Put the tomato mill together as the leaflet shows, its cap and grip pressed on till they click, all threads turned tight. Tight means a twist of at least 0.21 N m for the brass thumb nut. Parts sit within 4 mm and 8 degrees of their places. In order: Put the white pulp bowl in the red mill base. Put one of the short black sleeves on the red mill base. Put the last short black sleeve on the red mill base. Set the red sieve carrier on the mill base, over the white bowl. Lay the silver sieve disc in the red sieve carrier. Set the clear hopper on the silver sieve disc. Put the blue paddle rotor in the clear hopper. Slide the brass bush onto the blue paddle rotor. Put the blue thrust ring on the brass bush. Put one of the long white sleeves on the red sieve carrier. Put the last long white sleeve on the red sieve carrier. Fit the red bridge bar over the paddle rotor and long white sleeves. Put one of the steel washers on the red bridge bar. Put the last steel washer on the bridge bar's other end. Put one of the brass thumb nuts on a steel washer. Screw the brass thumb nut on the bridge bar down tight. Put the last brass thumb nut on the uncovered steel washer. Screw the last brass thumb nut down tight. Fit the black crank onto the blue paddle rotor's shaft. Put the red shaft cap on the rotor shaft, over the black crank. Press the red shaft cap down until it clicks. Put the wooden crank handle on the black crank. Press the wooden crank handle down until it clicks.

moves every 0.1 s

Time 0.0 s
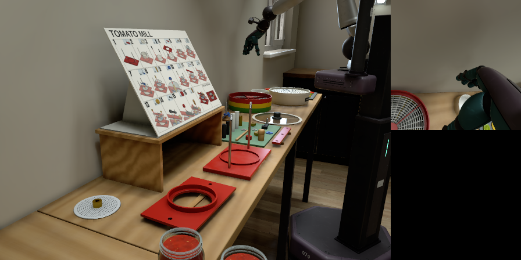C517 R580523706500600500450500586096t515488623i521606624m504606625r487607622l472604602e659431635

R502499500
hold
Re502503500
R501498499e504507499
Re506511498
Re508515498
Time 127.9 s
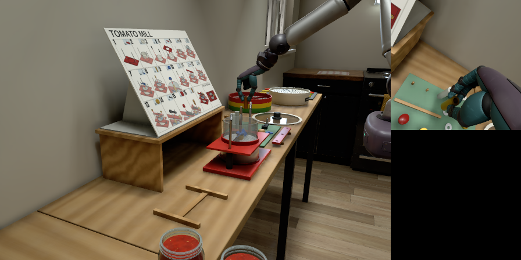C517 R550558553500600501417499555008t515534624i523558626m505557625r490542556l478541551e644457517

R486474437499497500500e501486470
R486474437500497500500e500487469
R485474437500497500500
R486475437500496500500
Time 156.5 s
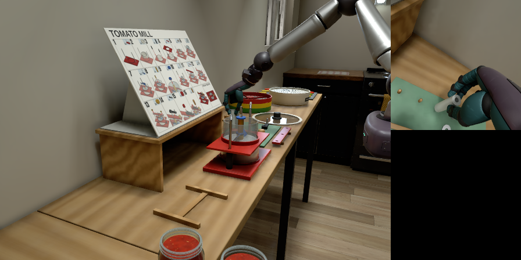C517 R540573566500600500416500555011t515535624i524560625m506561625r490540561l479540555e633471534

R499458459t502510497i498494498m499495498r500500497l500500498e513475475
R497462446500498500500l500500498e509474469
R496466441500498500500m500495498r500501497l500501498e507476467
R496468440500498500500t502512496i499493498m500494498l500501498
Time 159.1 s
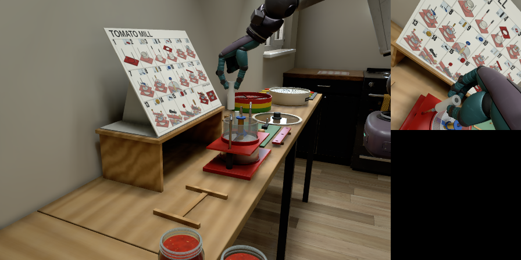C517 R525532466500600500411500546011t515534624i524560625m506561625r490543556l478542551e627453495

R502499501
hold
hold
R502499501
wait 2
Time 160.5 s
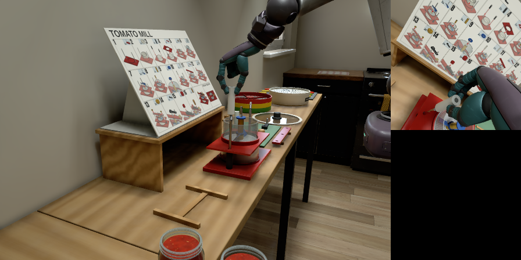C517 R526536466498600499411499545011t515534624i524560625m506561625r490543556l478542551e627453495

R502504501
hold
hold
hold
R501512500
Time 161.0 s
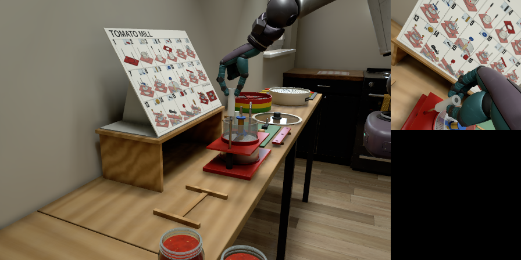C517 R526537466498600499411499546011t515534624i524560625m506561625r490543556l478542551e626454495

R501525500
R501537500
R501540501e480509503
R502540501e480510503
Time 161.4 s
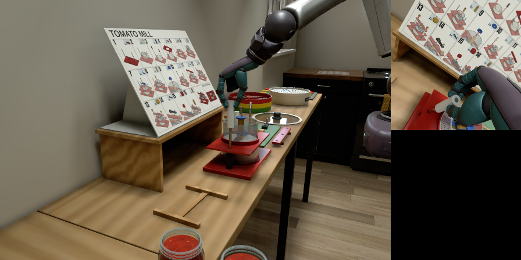C517 R525548466499600499411499546011t515534624i524560625m506561625r490543556l478542551e622456495

R502539501500500501500e479511502
R502534501
R501527500
R501516501t501512497i498493498m500496499
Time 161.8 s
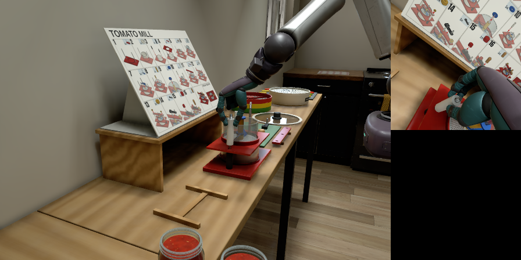C517 R526560466498600499411499545011t516534624i524560625m506561625r490543556l478542551e615459495

R501507500
hold
Rt502513496
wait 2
Rt501506498i499496499m500498499
R501499501t500499500i500499500m500499500
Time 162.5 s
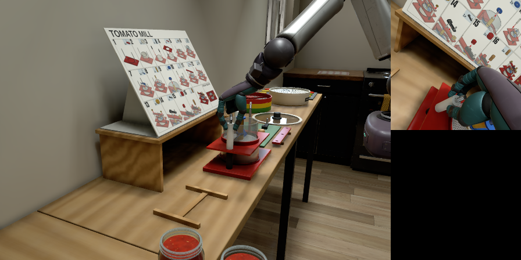C517 R526562466498600499411498546012t515533625i524560626m506561625r490543556l478542551e614460495

Rt500498500i500502500m500502500
Rt500496500i500504500m500504500
Rt500490500i500511500m500511500r500499502l500499501
Rt500490500i500511500r500500504l501497503
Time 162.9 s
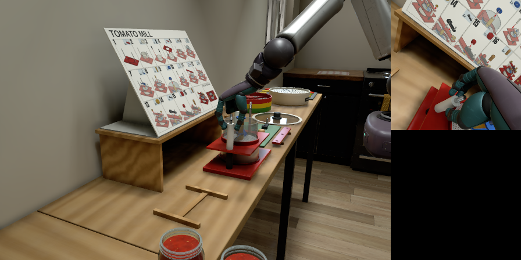C517 R525562466498600499411498546027t515526625i524567626m506568625r490542557l478541551e614460495

Rt500493500i500507500m500506500r500499504l500499504
Rt500498500m500501500r500497504l500499503
Rr500498504l501499505
Rr500498504
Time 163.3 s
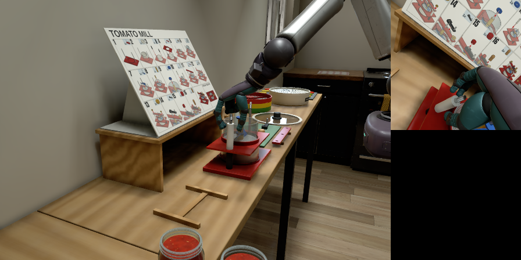C517 R525562466498600499411498546035t514522625i524572626m506571625r490540563l479539557e614460495

Rr500500502l501500504
Rr500500502
hold
Rr500500502
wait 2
R502481500t500501500i500499500m500499500
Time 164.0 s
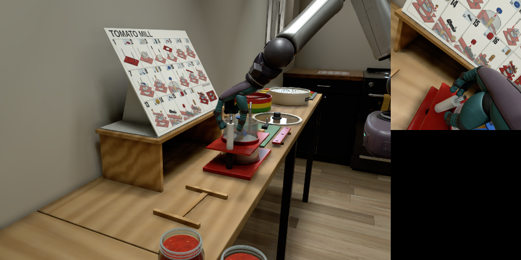C517 R525562466498600499411498546035t515522625i524572626m506571625r490540566l479539560e614460495

R502464503
R504451514
R507453529500501500500
R510466546500502500500
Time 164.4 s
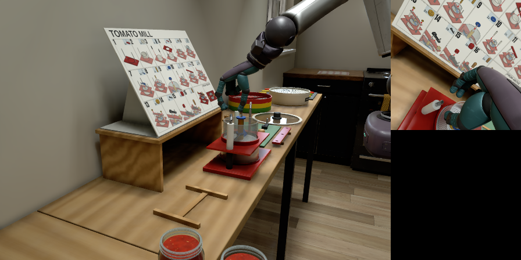C517 R527547472498600499411498546033t515523625i524571626m506570625r490540566l479539560e623455495

R512480558500503499500e532490511
R514493565500503499500e528494513
R515500568e523496513
R515505568500503500500e520498512
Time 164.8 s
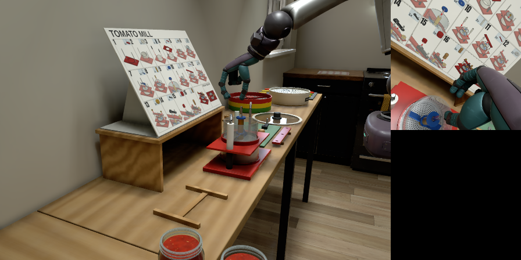C517 R531544494499600499413499549033t515523625i524571626m506570625r490540566l479539560e633452499

R515508567500503500500e515499513
R515511567500503500500e512502516
R515513567500503500500e509504519
R515515567501503500500e507506522
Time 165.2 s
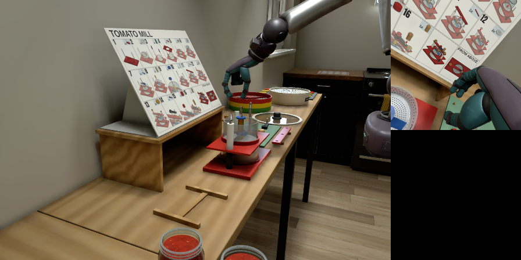C517 R535548517499600499415499552033t515523625i524571626m506570625r490540566l479539560e638453504

R514516567501503500500
R513517567501503500500
R512517566500503500500
R511518566500503500500
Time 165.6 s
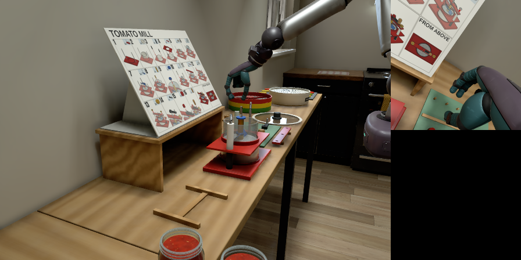C517 R540555539499600500416499555033t515523625i524571626m506570625r490540566l479539560e639456513

R511519566500503500500
R510520566501503500500e501521537
R510521565501503500500
R510523563501503500500
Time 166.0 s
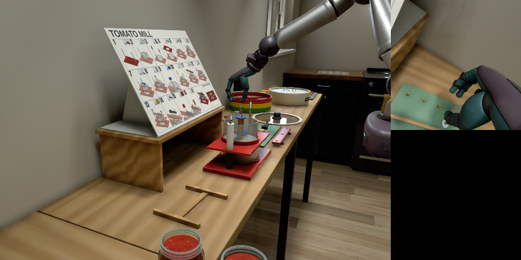C517 R543562562499600500418500558033t515523625i524571626m506570625r490540566l479539560e640463526

R510525560500503500500
R508526549
R506525537500502500500
R504517521
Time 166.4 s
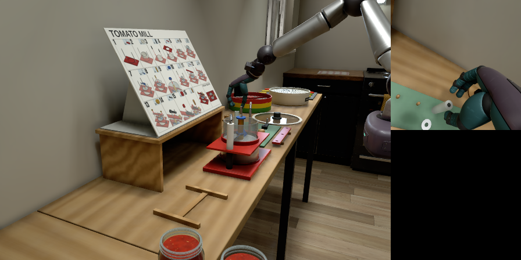C517 R545571579500600499420500560033t515523625i524571626m506570625r490540566l479539560e640471537

hold
hold
R501500499
hold
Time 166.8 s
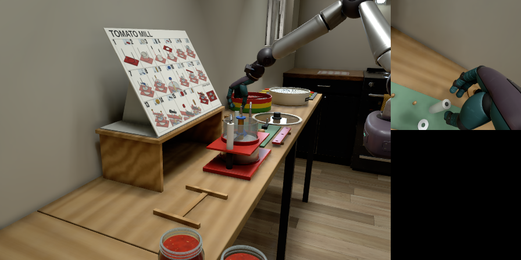C517 R545572580500600500420500560033t515523625i524571626m506570625r490540566l479539560e639473538

hold
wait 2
R500499498
hold
hold
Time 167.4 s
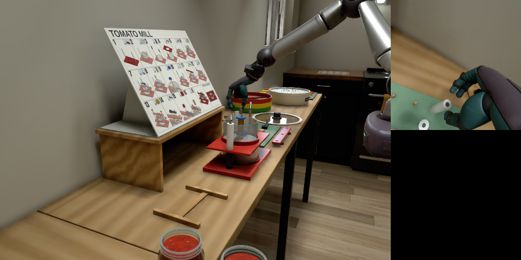C517 R545572580500600500420500560033t515523625i524571626m506570625r490540566l479539560e639473538

hold
R501508499
R502516498e492505502
R501521498e490506503
R501519499e490506502
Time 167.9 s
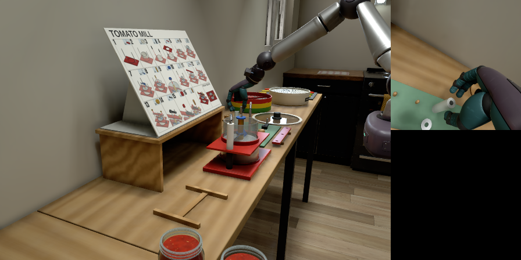C517 R545576579500600500420500560033t515523625i524571626m506570625r490540566l479539560e637474538

R501512499501500500500e493504501
Re496502501
hold
R501499500
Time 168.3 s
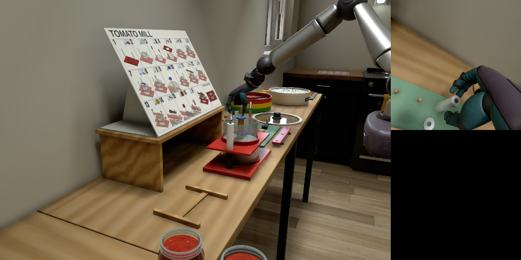C517 R546580579500600500420500560033t515523625i524571626m506570625r490540566l479539560e635475539

hold
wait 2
Rt500507500i500493500m500495500
hold
Rt500507500i500493500m500495500
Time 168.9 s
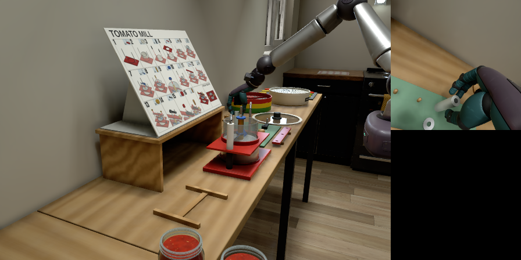C517 R546580579500600501420500560024t515528625i524566626m506567625r490540566l479539560e635475539

Rt500506500i500493500m500495500
Rt500506500i500493500m500495500
Rt500506500i500493500m500495500
Rt500501499i499498499m500495500
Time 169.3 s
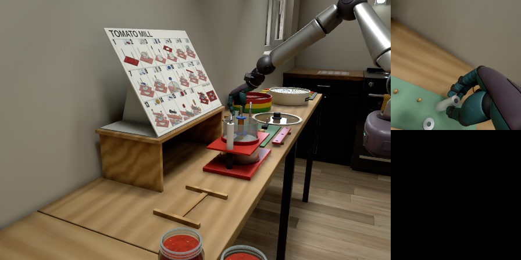C517 R546579579500600501420500560013t514532625i524560627m506561626r490540566l479539560e635475539

Rt501504499i499496499m500499500
Rt502511497i499494498m500498498r500500499l500500499
Rt502516495i499491497m500496497r500500497l500500497
R501497498t502514496
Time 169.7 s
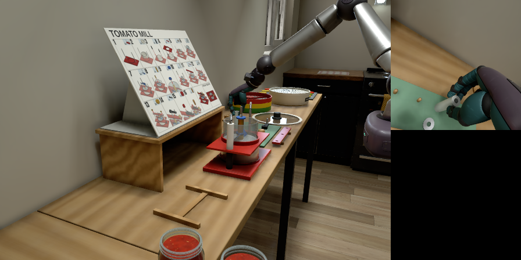C517 R546580579500600501420500560011t514533625i525559626m506560625r490540565l479539558e635475539

R501482494r500500497l501500497
R501466487r500500497l501501498
R501455472500498500500r500500497l501501498
R502455457500497500500
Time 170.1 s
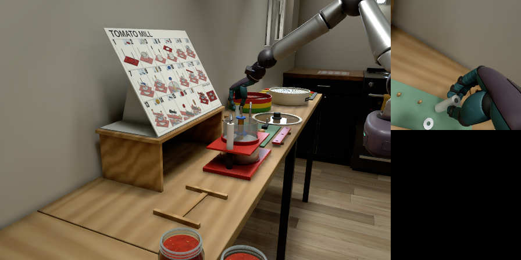C517 R546571575500600501420499560010t513534625i525558626m506560625r490540561l479540555e639470535

R502458446500496500500t503513496r500500497l500500498
R502460441500495500500
R502462439500495500500t504513496m500495498r500501497l500500498e516475465
R502462439499495499500t504515496i497491497l500501498
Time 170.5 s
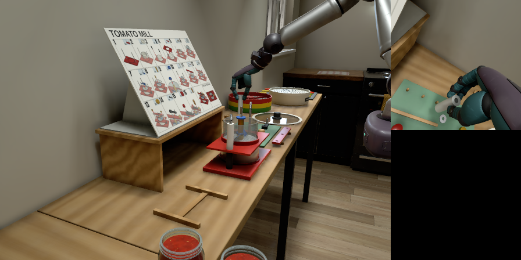C517 R546557556499600501417499555010t514534625i525558626m506560625r490540558l479540553e644459522

R502463439499496499500t504516495i497490497m500494498
R502463439499496500500t504517495r500501499
R502463439500496500500l500501499
R503464439500496500500t504516495r500501499
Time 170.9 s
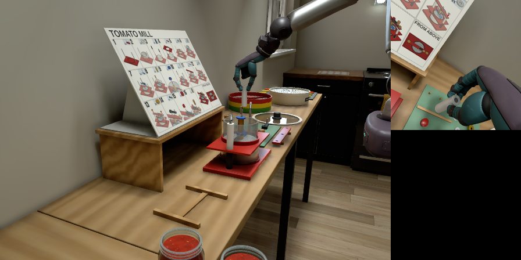C517 R546544536500600501414499551010t514534625i525559627m507560625r490541557l478541551e649452509

R503465439500495500500
R503468441499495500500e514489462
R502477447499496500500i497488496m499493497r499502499e511492468
R502487457499497499500t503514495i498489496m499494497e506495476
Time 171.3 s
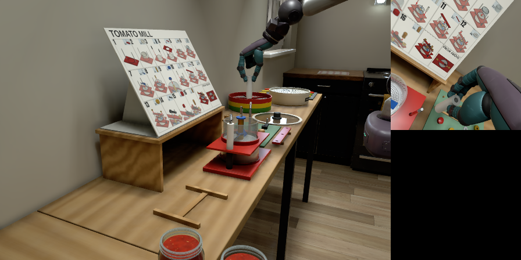C517 R547533515499600501412499547010t514534625i524559627m506560625r490542556l478542551e654448495

R502495472t503516495e502498486
Rt503514496i498490496m500495498
hold
hold
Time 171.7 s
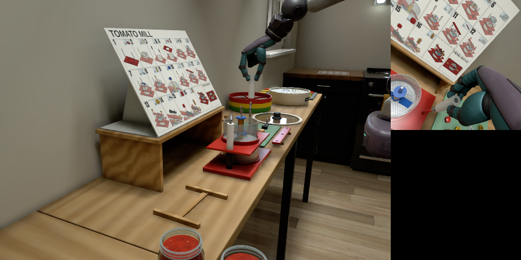C517 R547532508500600500411500545010t514534625i525558626m506560625r490543556l478542551e655447491

hold
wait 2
R501499502
hold
hold
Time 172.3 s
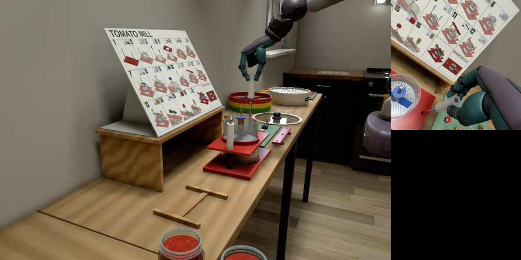C517 R547532509500600500411500545010t514534625i525558626m506560625r490543556l478542551e655447491

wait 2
R501501500500500501500
R502503500500500502500
R502505500
R502506500499500502500t505515496
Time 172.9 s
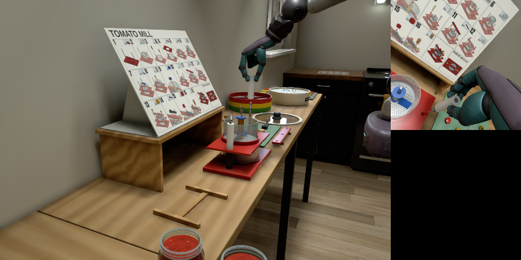C517 R547533509499600500411499545010t514534625i525558626m506560625r490543556l478542551e655447491

R502507500
R501507500
R501507500
R501507501
